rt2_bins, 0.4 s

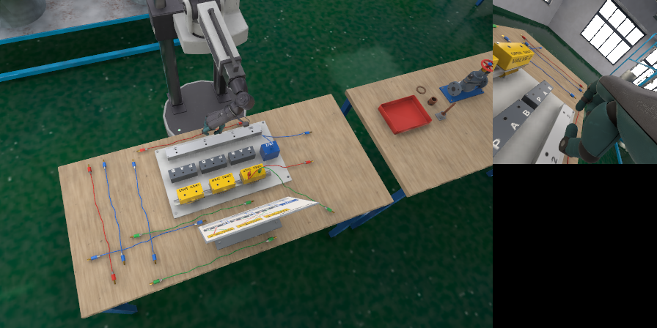R 606 -146 978, 3 -31 -95, 7 -95 31, 9, tips 18 28 104, 18 68 105, 6 36 86, -9 32 78, -18 32 71. Base. Camera 1344 -370 2276, -38 23 -90, 35 93 9

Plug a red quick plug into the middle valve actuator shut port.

0 109 76 114 144 97 58 229 128 128 128 128 128 128 128 128 128 128 128 128 128 128 128 128 128 128
